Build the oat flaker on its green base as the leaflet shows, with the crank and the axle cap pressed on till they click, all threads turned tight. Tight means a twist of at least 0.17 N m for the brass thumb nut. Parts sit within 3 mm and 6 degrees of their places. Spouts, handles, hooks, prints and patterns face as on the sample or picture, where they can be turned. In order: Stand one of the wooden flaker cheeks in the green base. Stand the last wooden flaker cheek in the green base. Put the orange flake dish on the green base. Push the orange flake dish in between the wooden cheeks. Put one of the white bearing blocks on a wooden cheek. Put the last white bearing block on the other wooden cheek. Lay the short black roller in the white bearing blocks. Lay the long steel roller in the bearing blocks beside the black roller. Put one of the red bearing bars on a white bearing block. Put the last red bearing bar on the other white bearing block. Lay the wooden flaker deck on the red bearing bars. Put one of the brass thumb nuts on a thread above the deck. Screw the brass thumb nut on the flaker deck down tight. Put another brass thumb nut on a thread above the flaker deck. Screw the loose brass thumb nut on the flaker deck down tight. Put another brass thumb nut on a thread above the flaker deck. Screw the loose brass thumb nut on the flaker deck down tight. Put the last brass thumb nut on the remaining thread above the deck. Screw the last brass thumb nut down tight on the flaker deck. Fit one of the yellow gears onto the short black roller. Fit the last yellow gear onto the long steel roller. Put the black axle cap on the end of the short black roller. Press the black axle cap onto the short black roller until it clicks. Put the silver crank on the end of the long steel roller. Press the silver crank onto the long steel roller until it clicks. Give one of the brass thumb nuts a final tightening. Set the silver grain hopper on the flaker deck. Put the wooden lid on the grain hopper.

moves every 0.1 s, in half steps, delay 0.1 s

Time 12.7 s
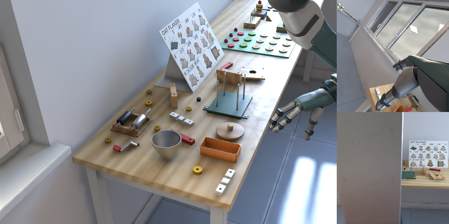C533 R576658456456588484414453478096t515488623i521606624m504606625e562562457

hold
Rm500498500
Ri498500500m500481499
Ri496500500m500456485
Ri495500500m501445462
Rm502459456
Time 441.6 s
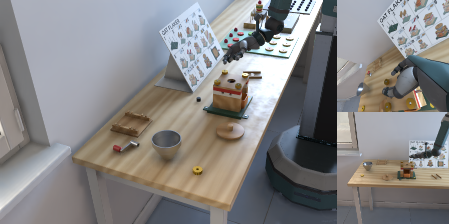C533 R554666589455524414428547551027t515518625i515576625m507543574e627560631

R481506457541472506500
R481508457541470506500
R481510457541470506500
R482510455538470507500
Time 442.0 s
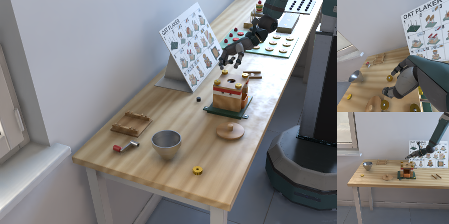C533 R551669580471549418416528546027t515518625i515576625m507543574e628559629

R482510455538468507500
R482512455538468507500
R483512454536468507500
R485512454536466507500
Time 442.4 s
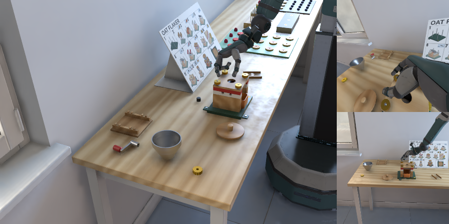C533 R547672570486570430406512531027t515518625i515576625m507543574e628562626

R485514454536466507500
R485516454534466506500
R487516453532466507500
R490516457530466506500
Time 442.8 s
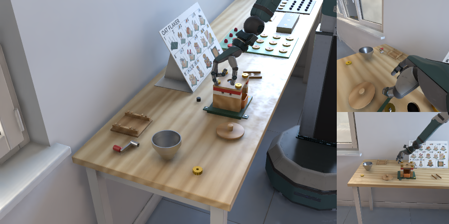C533 R544676561499586448400503507027t515518625i515576625m507543574e627568622

R492512466524472506500
R495510476516480504500
R497506488
R498500495502498501500
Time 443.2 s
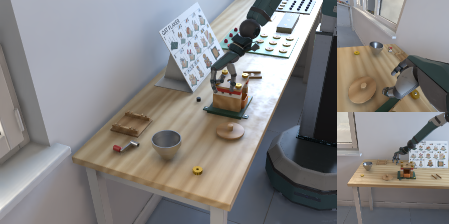C533 R543679555504593463401500489027t515518625i515576625m507543574e626575619

hold
hold
hold
B506500500
B517500501
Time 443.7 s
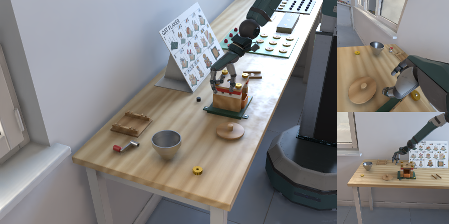C533 R543679555504593463401500488027t515518625i515576625m507543574e626575618

B529500502
B540500503
B549500503
B557500504
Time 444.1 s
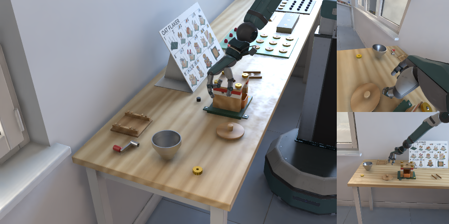C533 R538679545504593463401500488027t515518625i515576625m507543574e621575608

B562500504
B565500504
B565500504
B564500505
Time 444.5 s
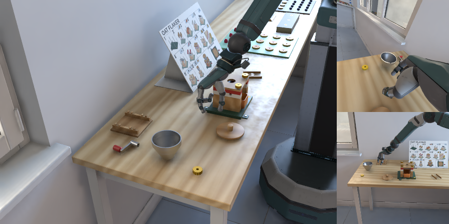C533 R528679520505593463401500487027t515518625i515576625m507543574e609575584

B560500504
B554500504
B545500503
B535500502
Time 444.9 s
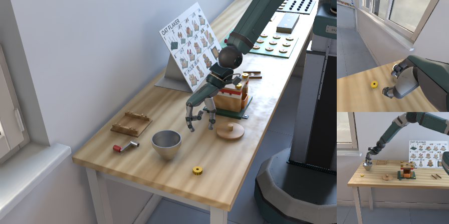C533 R517679494505593463401500486027t515518625i515576625m507543574e599575560

R503498503 B524500501
B513500501
hold
hold
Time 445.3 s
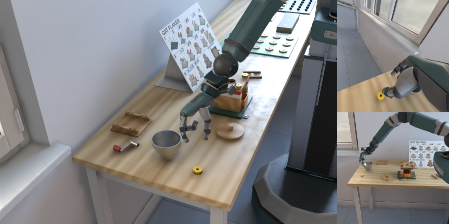C533 R513679483506593463401500485027t515518625i515576625m507543574e594575549

hold
hold
hold
hold
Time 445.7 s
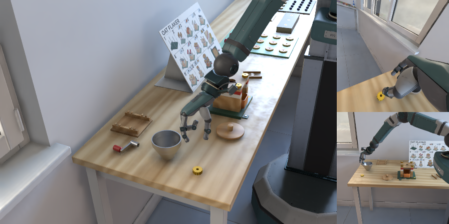C533 R513679484505593463401500485027t515518625i515576625m507543574e594575549

R500502500
R500522500
R503544499
R501562498
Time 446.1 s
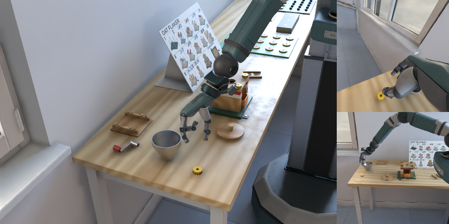C533 R513682484506593463401500485027t515518625i515576625m507543574e593578549

R501572498
R503576499
R503574499
R502568501
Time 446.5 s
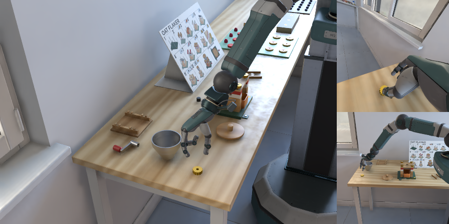C533 R514696483506593463401500485027t515518625i515576625m507543574e591588547

R500560500
R500544500
R500528500
R500514500
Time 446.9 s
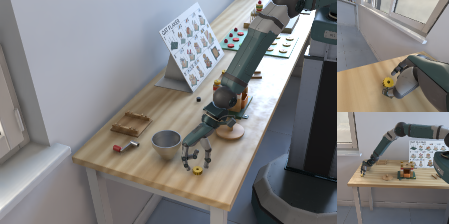C533 R514708483506593463401500485027t515518625i515576625m507543574e590599546

hold
R502502501500500500500
hold
Rt500506500i500496500
hold
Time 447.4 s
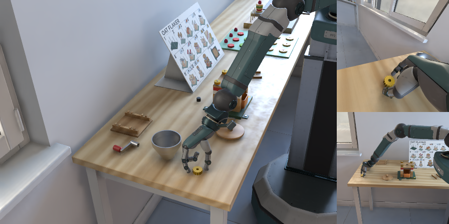C533 R514710483506593463401500485026t515518624i515576625m507543574e590600546

Ri500496500
R497502501t500505500i500496500
Rt500505500i500496500
Rt500505500i500496500
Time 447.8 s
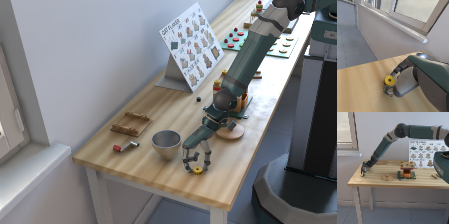C533 R514710483506593463401500485019t516523625i515571625m507543574e590600546

Rt499505499i500496500
Rt499506499i500496500
Rt499502499i500499500
Rt500507499i501494499m500500499
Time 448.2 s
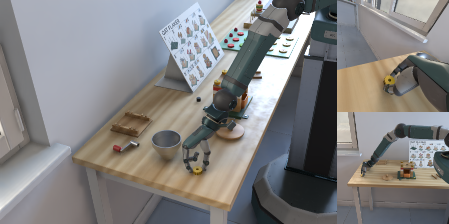C533 R514710483506593463401500485014t516526625i515568625m507543574e590600546

Rt501512497i502488497m500500497
Rt501516496i502485496
Rm500500497
Rm500500497
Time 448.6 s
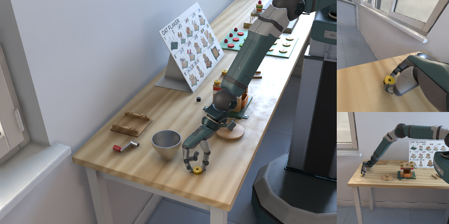C533 R514710483506593463401500485012t516528624i516566625m507543572e590600546

Rt501516496i502485496m500500497
Rm500500497
Rm500500497
R500498500m500500497
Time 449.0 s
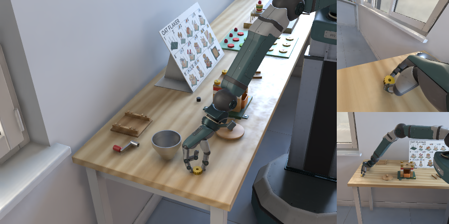C533 R514710483506593463401500485012t516528624i516566625m507543568e590600546

R500474500
R501448503498502499500t500513496i501487496m500500497
R507432518490512498500t500508498i501492498
R515434537480522496500t500507498i501493498m500501498
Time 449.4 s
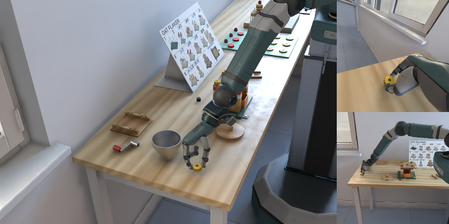C533 R514705484506592462401500486012t516528624i515566625m507543565e590595547

R521444548474530495500t500508498
R525458554468534493500t500510498i501491498
R527466555466536494500t500511497i501489497
R527468555466534494500t501513497i502487497
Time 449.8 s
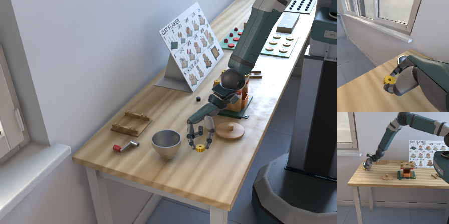C533 R518692492499584445400503507013t516528624i515567625m507544563e592579551

R526470557466532494500t501514496i502486496
R527470555464532493500t501516496i502484496
R528472553464532493500
R527472555464530493500
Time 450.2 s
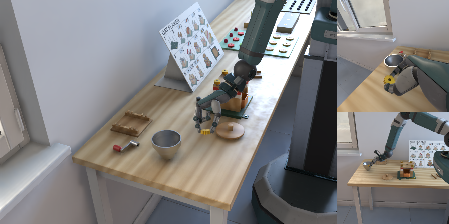C533 R523685504485567427405511529012t516528624i515566625m507544563e593570556

R525472554462530493500t501515496i503484495
R528472553462530493500
R528472553461528494500
R526472552461528494500
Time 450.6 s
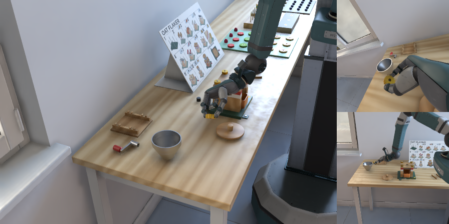C533 R529677515470545416415527545012t516528624i515566625m507544563e593564560

R526472552458526495500
R528472553458526495500
R528472553457524495500
R526472552457524495500
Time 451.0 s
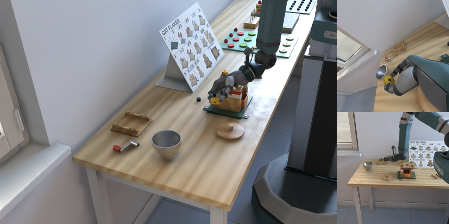C533 R534670527454521413426545550012t516528624i516566625m507544563e593562563

R526472552457522495500
R527472550456522497500
R527472550456520497500
R525474548458518497500
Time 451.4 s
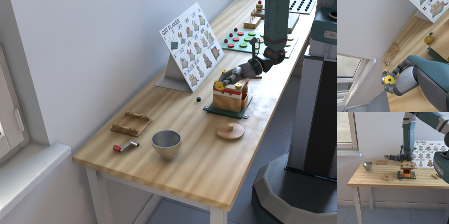C533 R539663538440495420436563544012t516528624i516566625m507544563e592561566

R519478536468514499500
R513486525478510500500
R507492514487504499500t501513496i501487496m500501499
Rt501508498i501492498
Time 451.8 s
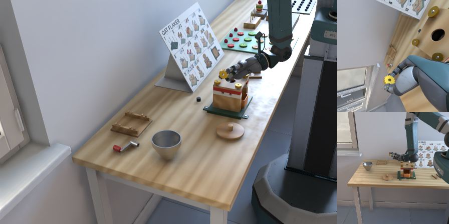C533 R543658547432478430441573534012t516528624i516566625m507544563e591562568

R500500500500500500500t501507498i501494498
Rm500500501
hold
Rt500507499 B494500500
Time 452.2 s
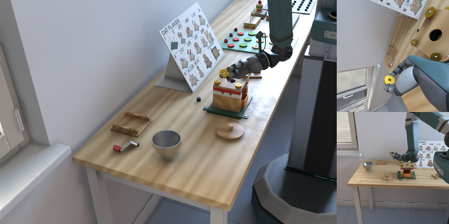C533 R544657547431477431442574533014t516528624i515567625m507545562e591562568

B483500499
B469500498
B458500497
B450500496
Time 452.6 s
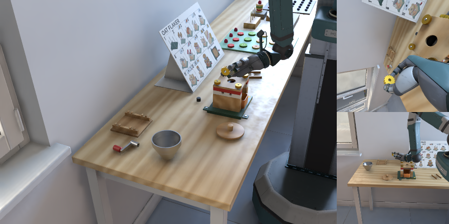C533 R546658553431477431442574533014t516528625i515567625m507545563e594562575

B443500495
B438500495
B434500495
B435500495
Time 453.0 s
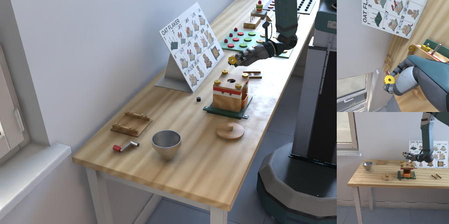C533 R556657576430477432442574534014t516528625i515567625m507545563e604562597

B438500495
B444500496
B452500496
B461500497
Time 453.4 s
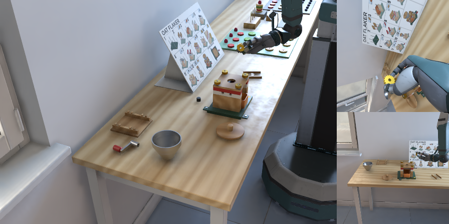C533 R568657602430477433442574534014t516528625i515567625m507545563e615562622

B472500498
B484500499
hold
hold
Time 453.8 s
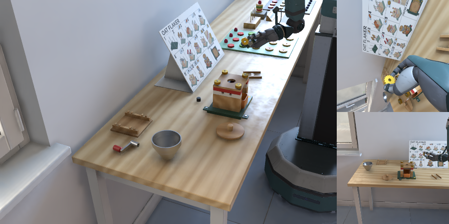C533 R574657615429476433443574535014t516528625i515567625m507545563e621562634

hold
hold
hold
R498526495 B500500500
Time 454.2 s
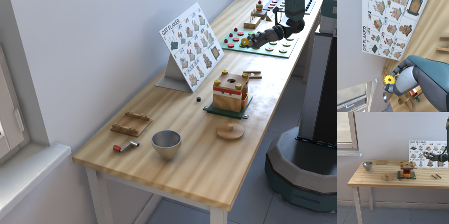C533 R573657614429477433443574535014t516528625i515567625m507545563e621562634

R497556488501498498500
R497584481502496496500
R496602479502496494500
R496608479502496494500t501508498i501492499
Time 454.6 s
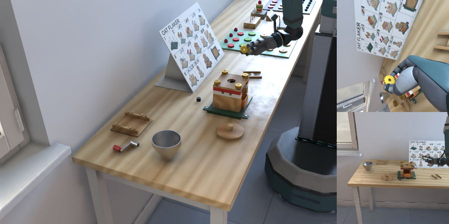C533 R573668612430478432443575534014t516528625i515567625m507545563e617572631

R496602479502496496500t501510497i501490498
R495578481502496496500t501511497i501489497
R494552482t501512497i502487497
R496526490t501514496i502486496m500500499
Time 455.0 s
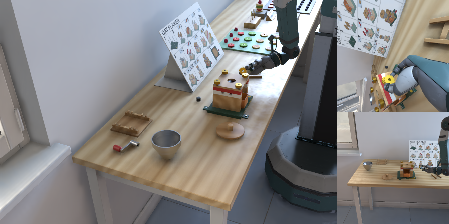C533 R572689607431480430444576533013t516528624i515567625m507545563e613592627

R499508497501500498500t500509498i501491498
Rt500506499i501493499
hold
Rm500500501
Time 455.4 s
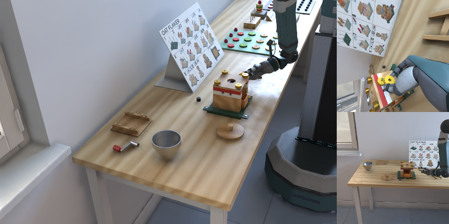C533 R571692606432481429444576533013t516528624i515567625m507545562e613595626

Ri501493498
R501500498492502492500
R501498492483506480500
R499498487480506476500
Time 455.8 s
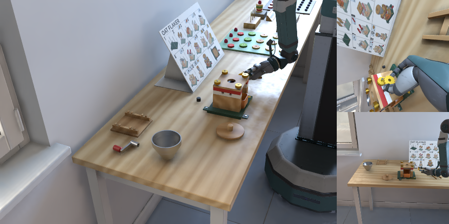C533 R571692606431481430446578532014t516527625i515567625m507545563e613594626

R497498486487504484500
R495500487493500491500
R495500487
R496500490
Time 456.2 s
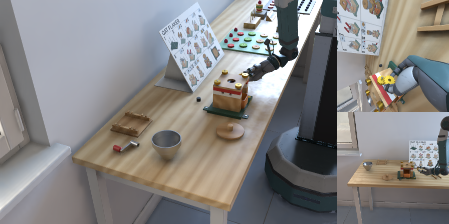C533 R570692603427483434458587524014t516527625i515567625m507545563e614589624

hold
hold
hold
hold
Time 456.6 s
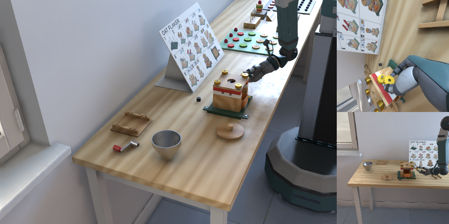C533 R570692602427483434458587524014t516527625i515567625m507545563e615589623

hold
hold
R495500491499500497500
R491500481497498497500
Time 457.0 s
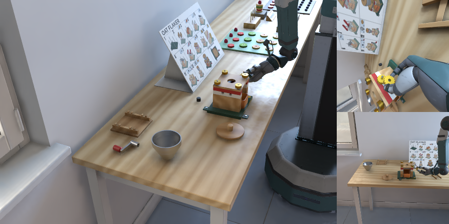C533 R570692602427483434458588524014t516527625i515567625m507545563e615589623

R489500476
R489500476498498499500
R490500478496498498500
R491500481
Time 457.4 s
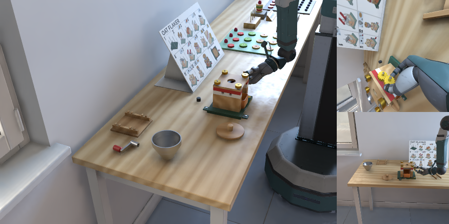C533 R567692597428483433459589521014t516527625i515567625m507545563e616589622

R495500487
hold
hold
R500500500
